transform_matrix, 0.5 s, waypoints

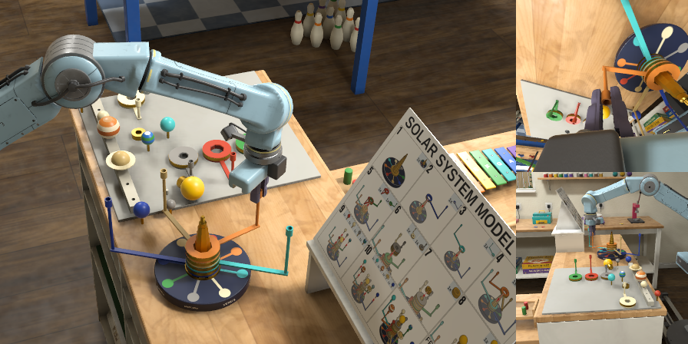R 702 -131 154, -1 -1 -100, -82 -57 1, 12. Base. Camera 239 -1226 1236, 29 70 -66, 94 -35 4
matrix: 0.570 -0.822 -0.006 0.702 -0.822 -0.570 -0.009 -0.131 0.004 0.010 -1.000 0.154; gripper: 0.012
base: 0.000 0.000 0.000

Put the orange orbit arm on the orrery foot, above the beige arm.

matrix: 0.570 -0.822 -0.006 0.703 -0.822 -0.570 -0.009 -0.131 0.004 0.010 -1.000 0.155; gripper: 0.028
